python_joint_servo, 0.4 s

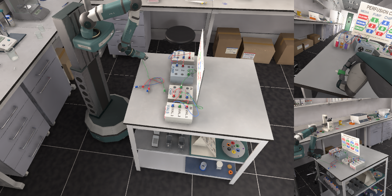R joints -32 69 138 -75 38, 353 222 38, 4 46 -88, 100 4 6, 1, tips 17 34 106, 19 56 108, 6 45 63. Torso joints 822. Base. Camera 1009 -1028 1173, -30 58 -76, 91 41 -5
arm.servo_j([-0.558, 1.208, 2.401, -1.306, 0.669])
arm.gripper.move(0.001)
arm.move_thumb(0.017, 0.034, 0.106)
arm.move_index(0.019, 0.056, 0.108)
arm.move_middle(0.006, 0.045, 0.063)
torso.move(0.822)
base.move(0.000, 0.000, 0.000)

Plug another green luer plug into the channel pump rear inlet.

arm.gripper.move(0.000)
arm.move_thumb(0.019, 0.050, 0.097)
arm.move_index(0.022, 0.040, 0.097)
arm.move_middle(0.007, 0.045, 0.063)
